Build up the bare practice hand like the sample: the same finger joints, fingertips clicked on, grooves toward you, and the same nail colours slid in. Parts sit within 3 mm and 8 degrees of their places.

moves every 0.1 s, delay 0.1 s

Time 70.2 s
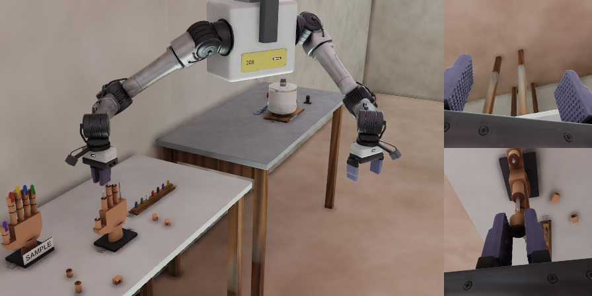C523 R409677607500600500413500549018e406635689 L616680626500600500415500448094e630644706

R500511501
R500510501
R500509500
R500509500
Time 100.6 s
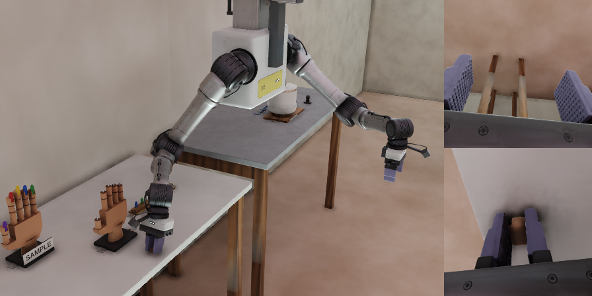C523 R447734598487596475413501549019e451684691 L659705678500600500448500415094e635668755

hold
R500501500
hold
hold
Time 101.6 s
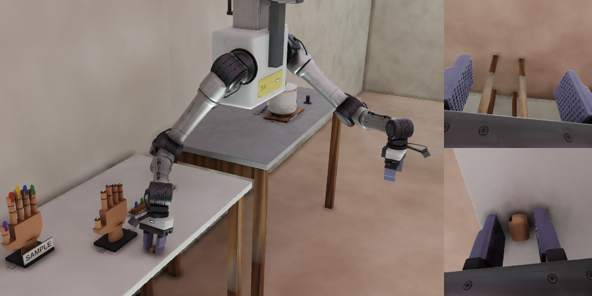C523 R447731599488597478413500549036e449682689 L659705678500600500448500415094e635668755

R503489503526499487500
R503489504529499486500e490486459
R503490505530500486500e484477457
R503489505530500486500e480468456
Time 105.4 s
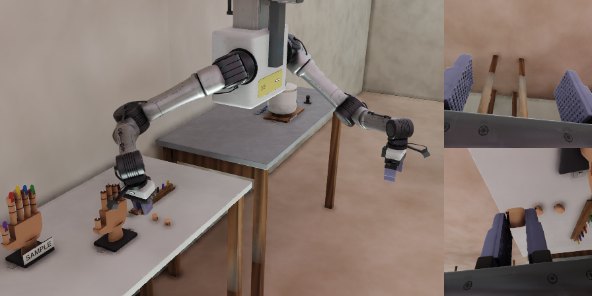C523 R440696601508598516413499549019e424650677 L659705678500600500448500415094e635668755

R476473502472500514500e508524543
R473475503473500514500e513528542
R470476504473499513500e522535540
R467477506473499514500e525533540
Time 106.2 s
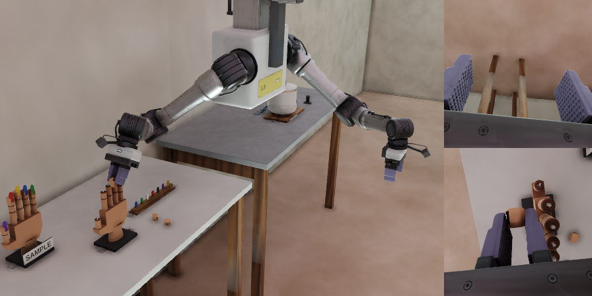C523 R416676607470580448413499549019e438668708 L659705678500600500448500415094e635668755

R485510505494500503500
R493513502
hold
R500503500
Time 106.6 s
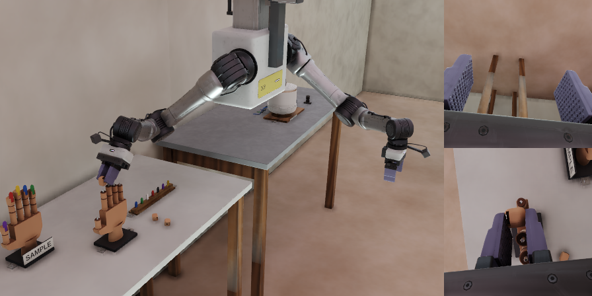C523 R410680609466574442413498549019e441670712 L659705678500600500448500415094e635668755

hold
hold
R500503499
R500505499
R500506500
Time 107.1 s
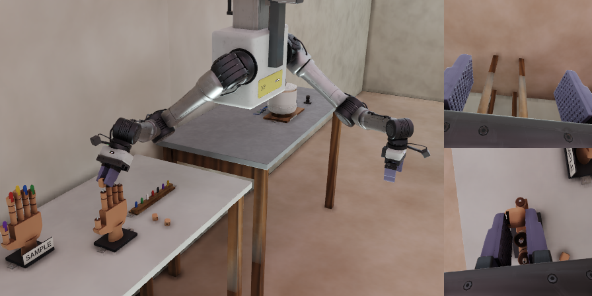C523 R410681609466574442413498549019e441671712 L659705678500600500448500415094e635668755

R500506501
R500504501
R500502501
R500502500
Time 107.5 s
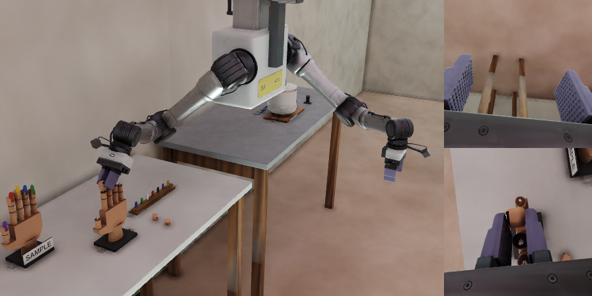C523 R410682609466574442413498549019e442671712 L659705678500600500448500415094e635668755

R499503498
R499506499
R500510500
R500515501
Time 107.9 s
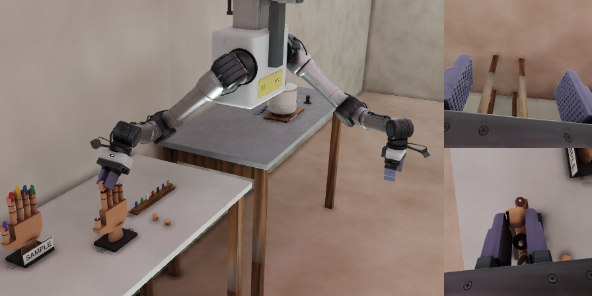C523 R410682609466574442413498549019e442671712 L659705678500600500448500415094e635668755

R500518500
R500516500
hold
R500509500
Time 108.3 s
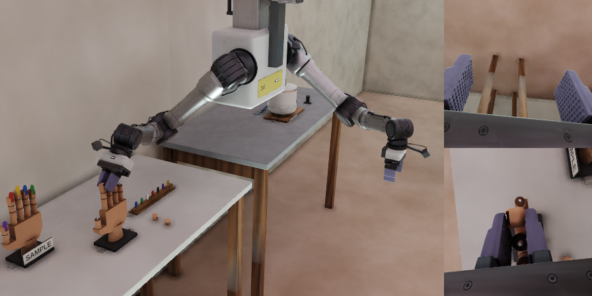C523 R410684609465573441413498549019e444673713 L659705677500600500448500415094e635668755

R500506500
R500503500
R500500500
hold
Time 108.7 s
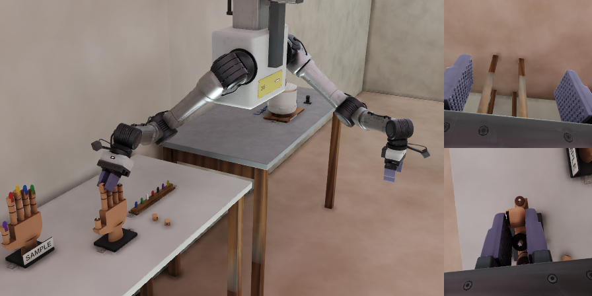C523 R410684609466574442413498549019e443672713 L659705678500600500448500415094e635668755

R500499500
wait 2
R500500500500500500517
hold
R500501500
hold
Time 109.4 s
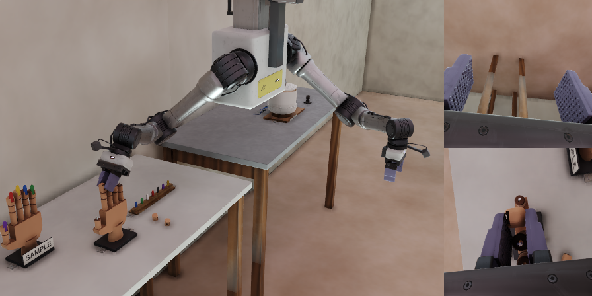C523 R410684609466574442413498549019e443672712 L659705678500600500448500415094e635668755

hold
hold
hold
hold
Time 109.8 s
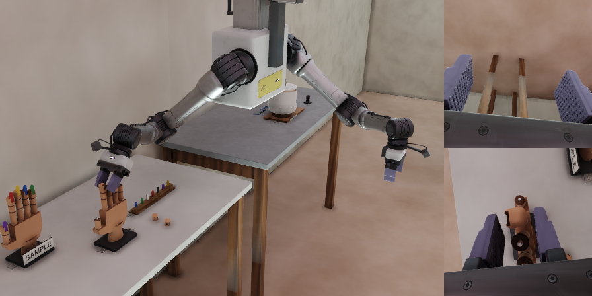C523 R410684609466574442413498549036e443672712 L659705678500600500448500415094e635668755

R500498500 L500499500
R500493500e501495500 L500494500e500494500
R500486500e501487500 L500486500e500486500
R500480499e501480500 L500479500e500480500
R500475499e499477500 L500475500e500477500
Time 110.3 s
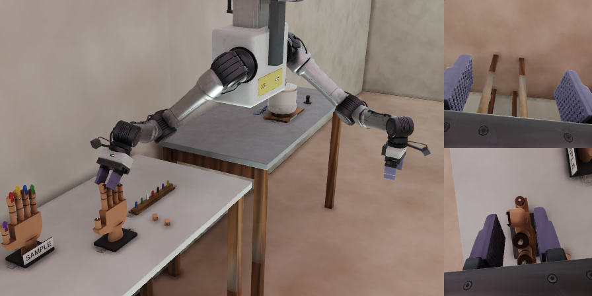C523 R410680609466574442413498549036e443667712 L659701678500600500448500415094e635663755

R500473500e498476500 L500473500e501476500
R500476500e499477501 L500475500e501477500
R500477500e499478500 L500477500e500478500
R500478500e500478500 L500478500e500479500
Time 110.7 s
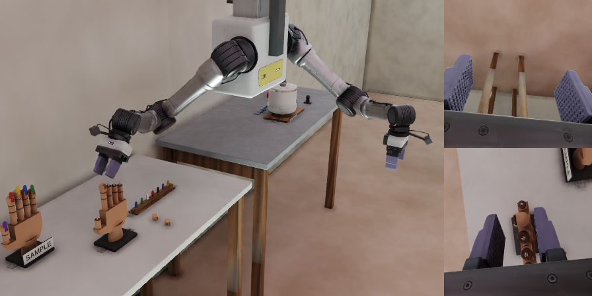C523 R410670609466574442413498549036e442657712 L659690678500600500448500415094e635654755

R500479500e501479501 L500480500e499479500
R500480500e501479501 L500480500e500478500
R500479500e500478501 L500479500e500478500
R499479500e500478501 L500478500e500478500
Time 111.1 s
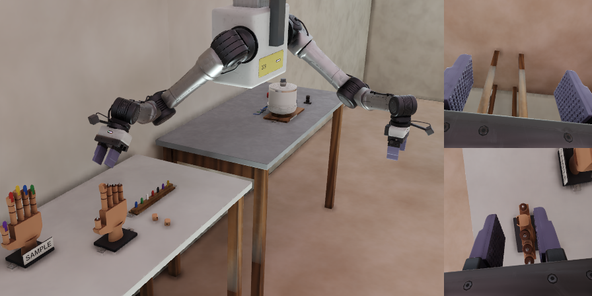C523 R410661609466574442413498549036e442648712 L659681678500600500448500415094e635644755

R500478500e500478500 L500478500e500478500
R500479500e501479500 L500479500e500478500
R500483500e503481501 L500484500e499480500
R500490500e503487501 L500491500e498486500
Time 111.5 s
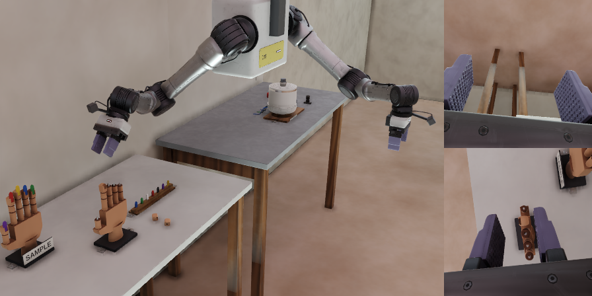C523 R410652609466574442413498549036e443640712 L659672678500600500448500415094e635636755

Re501494501
hold
L500499500
hold
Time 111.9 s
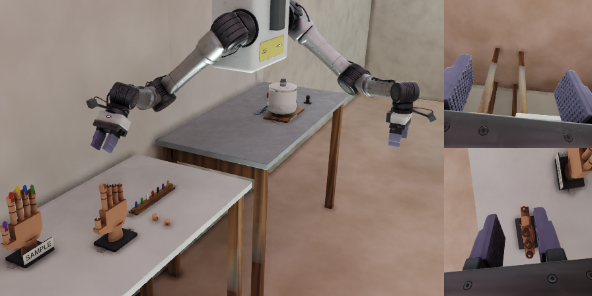C523 R410650609466574442413498549036e443638712 L659671678500600500448500415094e635634755

hold
hold
R501500499 B500500499
R503500498 B500500498
R504500497 B500500496
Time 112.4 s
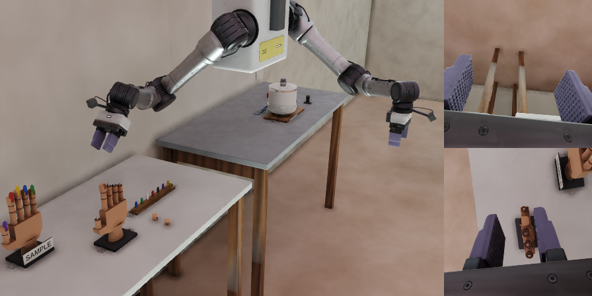C523 R410650609466574442413498549036e443638712 L659671678500600500448500415094e635634755

R505500496500499500500 B500500495
R506500495500498501500 B500500494
R507499494 B500500492
R508499493500498500500 B500500491
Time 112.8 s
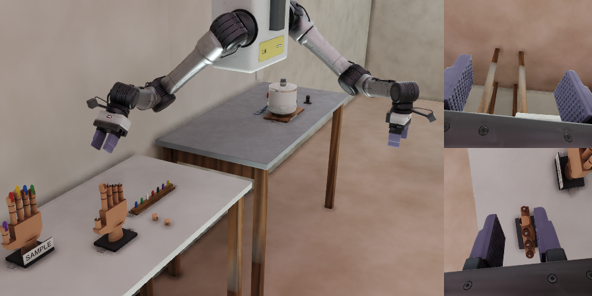C523 R410650609466574442413497549036e442639712 L658671676500600500447500415094e635634753

R509500492 B500500490
R511500491500498500500 B500500489
R513500491500497500500 B500500488
R513500490500497500500 B500500487
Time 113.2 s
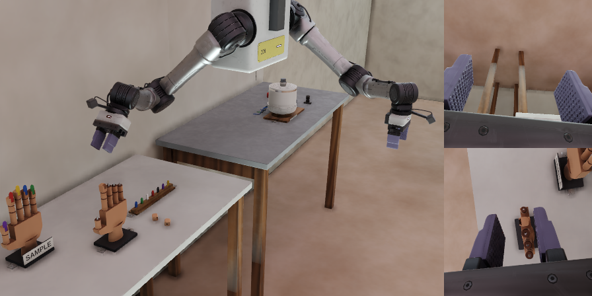C523 R410650609465574442413498549036e441640712 L656671672500600500444500417094e635634750

R514500489500497500500 B500500485
R516500488500497500500 B500500484
R517500487500497500500 B500500483
R517500486500496500500 B500500482
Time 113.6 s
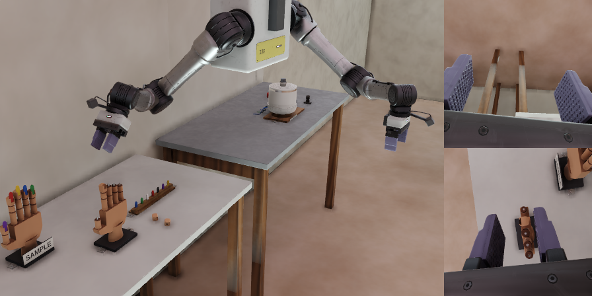C523 R410650609465574442413498549036e440641712 L653671666500600500441500420094e636634745

R518500486500496500500 B500500481
R519500486500496500500 B500500481
R520499485500496500500 B500500480
R521500483500496500500 B500500479
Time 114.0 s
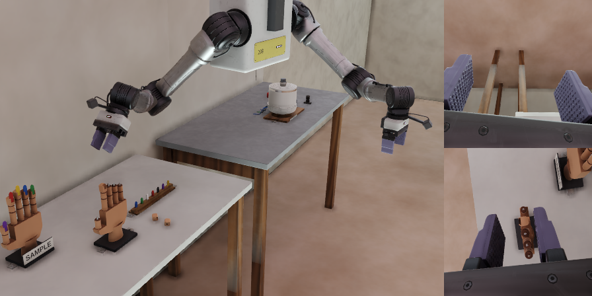C523 R410650609465574442413497549036e438642712 L649671660500600500436500423094e636634739

R521500483500496500500 B500500478
R522500483500495500500 B500500477
R523500483500495500500 B500500476
R524500482500495499500 B500500476
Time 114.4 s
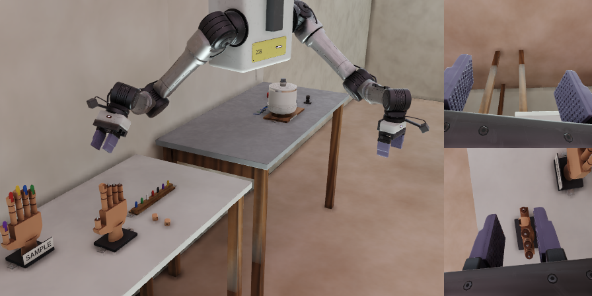C523 R410650609465574442413497549036e435644712 L643671652500600500431500427094e635634732

R524500482500495499500 B500500476
R524500481500495500500 B500500475
R524500481500495500500 B500500475
R525499481500495500500 B500500475
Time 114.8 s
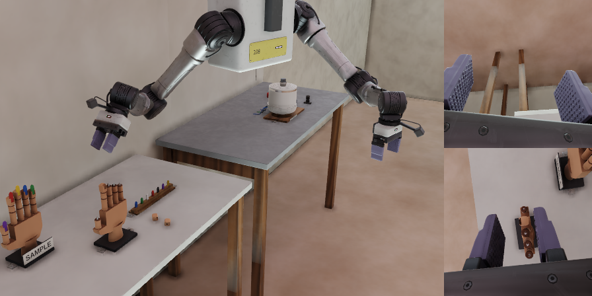C523 R410650609466574442413498549036e433646711 L637671644500600500426500432094e634634724

R526499481500495500500 B500500474
R526500481500495500500 B500500474
R525500480500495500500 B500500474
R525500480500495500500 B500500474
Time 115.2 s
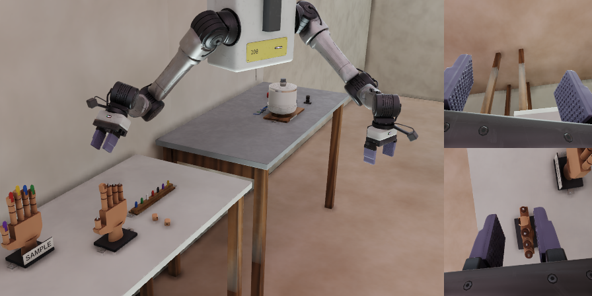C523 R410650609465574442413498549036e431648711 L629671637500600500422500438094e633634717

R526500480500495500500 B500500473
R526500481500494500500 B500500474
R526500481500494500500 B500500474
R525500481500495500500 B500500474
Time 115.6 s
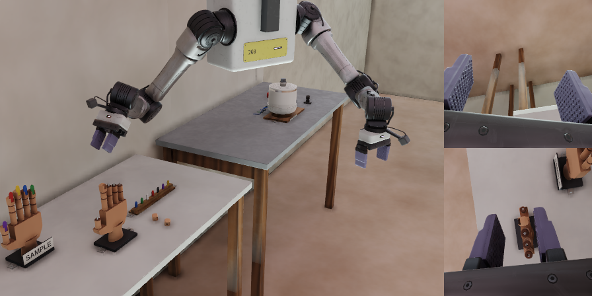C523 R410650609465574442413498549036e429649711 L621671629500600500417500444094e631634709

R525500480500495500500 B500500474
R524500481500495500500 B500500475
R524500482500495500500 B500500476
R524500482500495500500e500500484 B500500476
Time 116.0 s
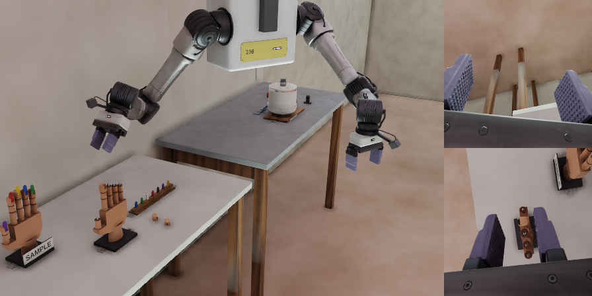C523 R409650609465574442413497549036e427650710 L613671623500600500414500450094e629634703

R523500482500495499500e499500484 B500500476
R522500482500495499500 B500500476
R522500483500496500500 B500500477
R522500484500496500500 B500500478
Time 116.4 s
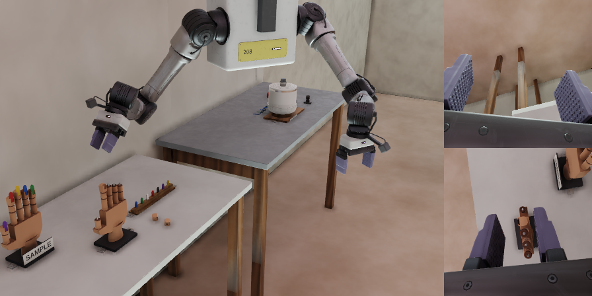C523 R409650609466574443413498549036e424650710 L604671617500600500410500457094e625634695

R521500484500496500500 B500500479
R519500485500496500500 B500500480
R518500485500496500500 B500500481
R518500486500496500500 B500500481
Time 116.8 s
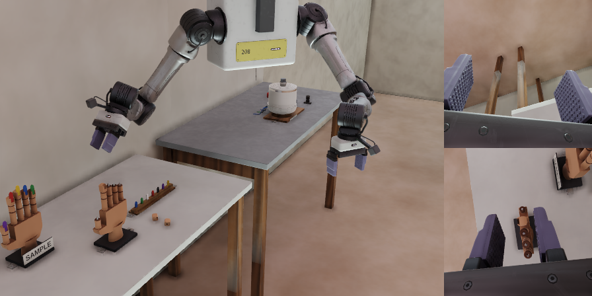C523 R409650609465574443413498550036e423651710 L596671613500600500407500462094e622634689

R517500487500496500500 B500500482
R516500488500497500500 B500500483
R515500488500497500500 B500500484
R515499489499497500500 B500500485
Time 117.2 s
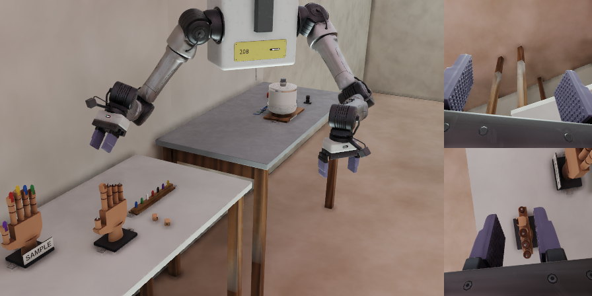C523 R409650610465574443413498550036e422651710 L590671610500600500406500467094e619634685

R513499490499497500500 B500500487
R512500491500497500500 B500500488
R510500491 B500500489
R510500492500498500500 B500500490
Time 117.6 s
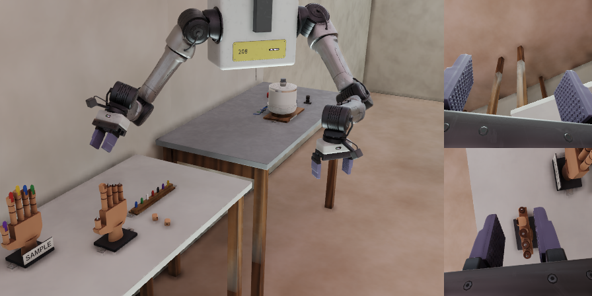C523 R409650610465574442413498550036e421651710 L585671608500600500404500470094e617634681

R508500493 B500500491
R507500494500498500500 B500500492
R506500496 B500500494
R505500497e498498497 B500500495
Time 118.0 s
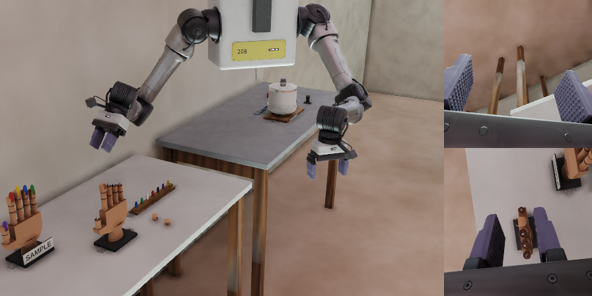C523 R409650610465574442413498550036e421652710 L581671606500600500404500473094e616634679

R504500497
R502500498500499500500 B500500498
R501500499
hold
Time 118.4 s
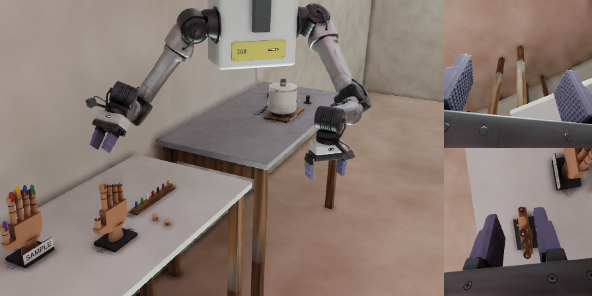C523 R409650610465574442413498550036e420651710 L580671606500600500404500474094e616634679

hold
R500502503501497499500
R499504508504493498500
R498507515507487497500
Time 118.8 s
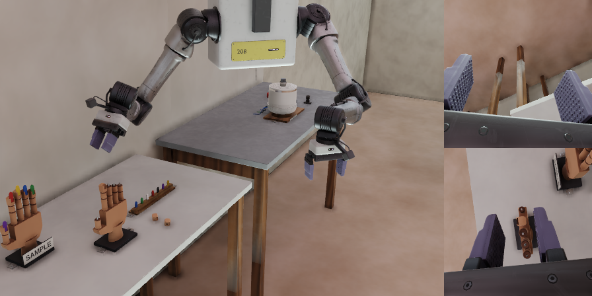C523 R409651610467575442412498547036e419650712 L580671606500600500404500474094e616634679

R497510521510482497500
R497513524514477497500
R497514524516475497500
R497515522516474498500
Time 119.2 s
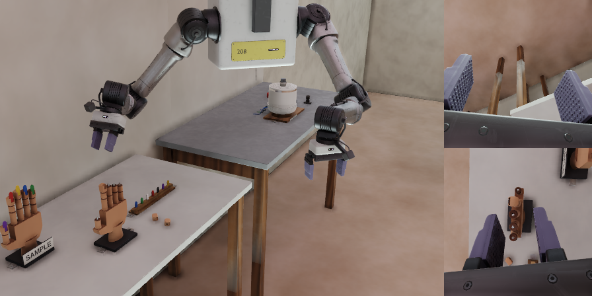C523 R408655619486585449402497521036e411643720 L580671606500600500404500474094e616634679

R498516521516473499500
R498517519516473501500
R498517517516473503500
R497517516516473505500
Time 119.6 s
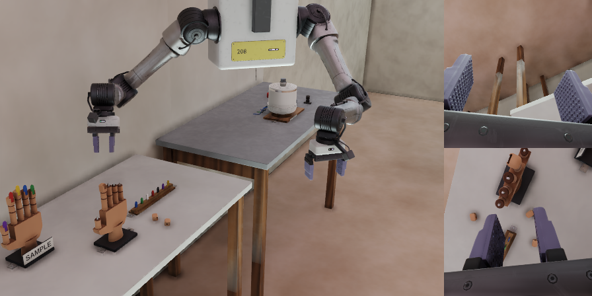C523 R408661627503594465401498487036e405636722 L580671606500600500404500474094e616634679

R497517515515474506500
R497517514515474508500
R497518513514474509500
R496518511513473510500
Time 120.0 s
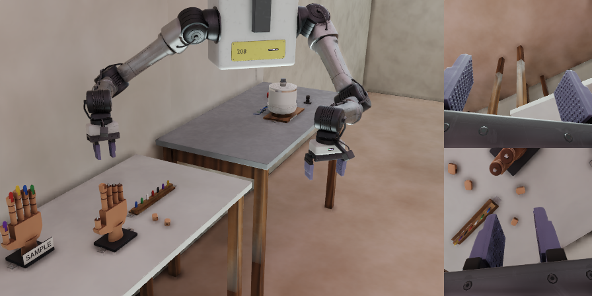C523 R407669634503600492416498446036e396625718 L580671606500600500404500474094e616634679

R495518511512473511500
R495517509510474512500
R495517508509474513500
R495518507507473514500
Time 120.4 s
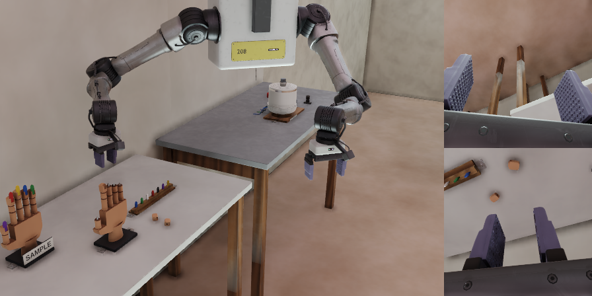C523 R405677638488599508442499418036e391617712 L580671606500600500404500474094e616634679

R495519506506473515500
R496519505505474516500
R496518504503474516500
R496519502501474516500e501499493
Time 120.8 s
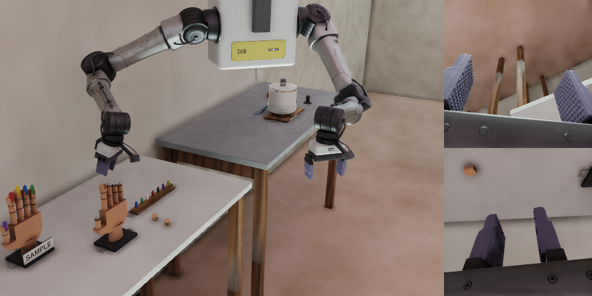C523 R403685641464593508477500403036e390612706 L580671606500600500404500474094e616634679

R496520502500473516500e503505496
R498522502499473516500
R498522501497474516500
R497524500495474515500
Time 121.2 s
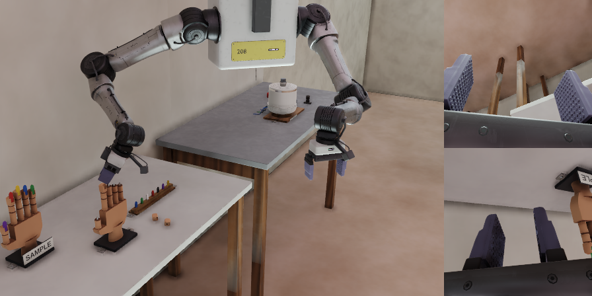C523 R402693642443582491516500401036e391614705 L580671606500600500404500474094e616634679

R498527500494474514500
R499534501495479511500
R500540501496485508500
R500545501497492504500
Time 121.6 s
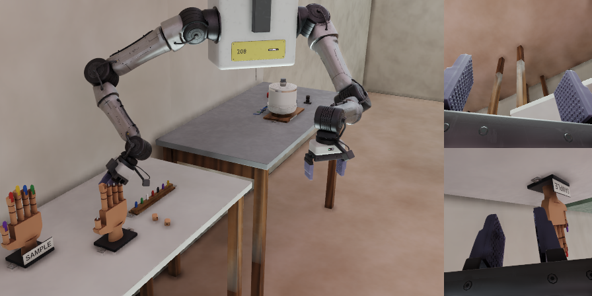C523 R401706642436569466547501412036e395623708 L580671606500600500404500474094e616634679

R500545502
R500536501
R500523500
R499510500
